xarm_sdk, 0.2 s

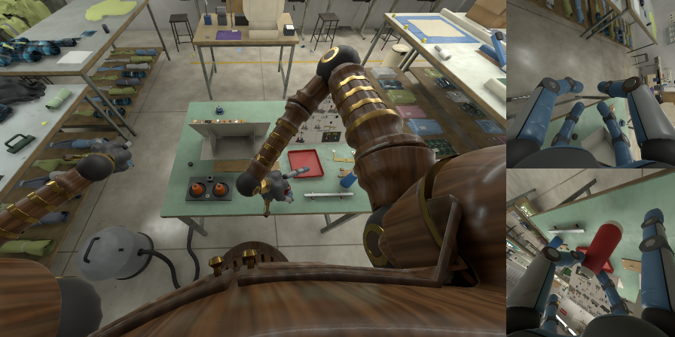R 394 -224 168, 19 -63 -75, 95 30 -1, 36, tips 0 -28 178, 126 0 173, 1 27 178, -125 0 173. L 662 482 268, 73 30 -61, 44 47 77, 44, tips 0 32 179, 32 0 178, 0 -32 179, -32 0 179. Base. Head -11 58. Camera 103 -12 870, 51 -10 -85, -20 -98 0
right.set_servo_cartesian([394.0, -224.2, 168.2, -179.1, 41.4, 108.0])
right.set_gripper_position(156)
right.move_thumb(0.0, -28.4, 178.4)
right.move_index(126.3, -0.2, 172.9)
right.move_middle(0.6, 27.0, 177.9)
right.move_ring(-125.3, 0.1, 172.5)
left.set_servo_cartesian([662.1, 482.0, 267.5, 128.5, 12.0, 121.8])
left.set_gripper_position(192)
left.move_thumb(0.0, 31.9, 178.7)
left.move_index(32.0, -0.4, 178.4)
left.move_middle(-0.2, -31.8, 178.5)
left.move_ring(-31.9, 0.3, 178.6)
base.move(0.0, 0.0, 0.0)
head.move(-11.4, 58.5)

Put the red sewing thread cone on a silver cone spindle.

right.set_servo_cartesian([407.1, -182.6, 195.6, -179.0, 39.6, 115.6])
right.set_gripper_position(93)
right.move_thumb(0.0, -18.2, 173.5)
right.move_index(129.1, -0.2, 171.5)
right.move_middle(-0.2, 13.9, 171.9)
right.move_ring(-118.3, 0.1, 175.5)
left.set_servo_cartesian([661.9, 482.2, 267.4, 128.5, 12.0, 121.7])
left.set_gripper_position(193)
left.move_thumb(0.0, 31.7, 178.7)
left.move_index(32.1, -0.4, 178.4)
left.move_middle(-0.2, -31.8, 178.6)
base.move(-0.1, 0.0, 0.0)
head.move(-11.5, 58.5)
